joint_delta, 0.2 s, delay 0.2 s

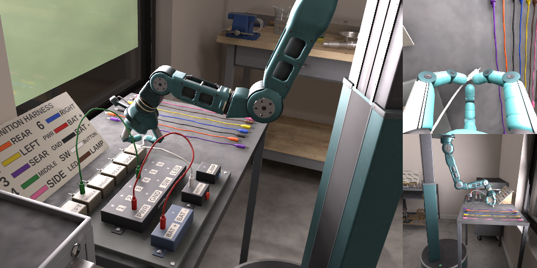R joints 17 10 93 1 -68 126, 477 -195 820, -3 -52 -86, -88 -39 26, 13, tips 0 -15 136, 13 7 137, -13 8 136. Torso joints 711. Base. Camera 434 888 1397, -11 -88 -46, -99 9 6

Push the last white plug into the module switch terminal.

R519501463515535473501i500500500m500500500 B500500500
